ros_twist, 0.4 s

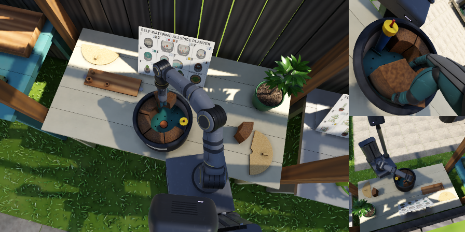R 473 149 252, 27 -9 -96, -92 28 -28, 52, tips 12 8 104, 20 73 105, 5 73 105. Base. Camera 36 161 1395, 28 -4 -96, -14 -99 0

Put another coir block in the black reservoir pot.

twist: {linear: {x: 0.003, y: -0.001, z: -0.098}, angular: {x: 0.00, y: 0.00, z: 0.00}}
gripper: {position: 0.037}
thumb: {thumb_x: 0.000, thumb_y: 0.000, thumb_z: 0.000}
index: {index_x: 0.000, index_y: 0.000, index_z: 0.000}
middle: {middle_x: 0.000, middle_y: 0.000, middle_z: 0.000}
cmd_vel: {linear: {x: 0.000, y: 0.000}, angular: {z: 0.000}}
